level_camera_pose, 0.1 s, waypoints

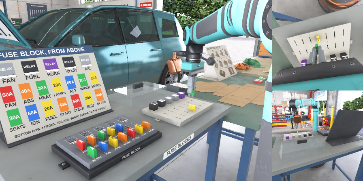R 236 251 870, 1 100 0, -68 1 -73, 8. Camera 354, 0 28 96, 100 -1 0
R559563467501600500432501427008

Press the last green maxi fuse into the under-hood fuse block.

R545563456500600500433500426000
